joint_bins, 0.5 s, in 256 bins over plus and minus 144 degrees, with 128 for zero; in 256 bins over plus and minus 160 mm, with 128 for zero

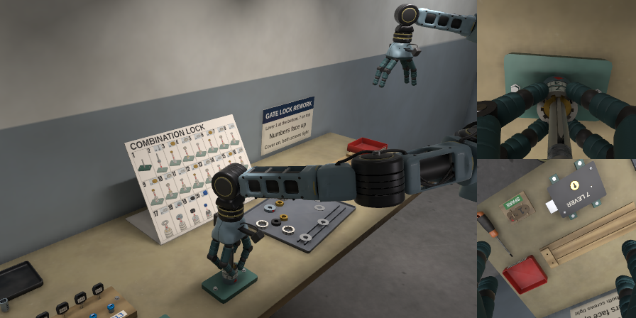R joints 146 33 -125 82 133 -98 -26, 471 -198 379, 0 0 -100, 44 90 0, 112, tips 19 -66 131, 19 66 131, -19 66 131, -19 -66 131. L joints 94 79 -110 61 -83 78 77, 421 624 55, -2 2 -100, -9 100 2, 14, tips 19 15 130, 19 -14 130, -19 -12 129, -19 13 129. Torso joints 657. Base. Camera -143 1153 660, 66 -64 -39, -69 -72 2

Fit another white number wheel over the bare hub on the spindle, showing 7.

128 128 128 128 128 128 128 255 128 128 128 128 128 128 128 128 128 128 128 128 128 128 128 128 128 128 128 0 128 128 128 128 128 127 128 128 127 128 128 128 128 128 128 128
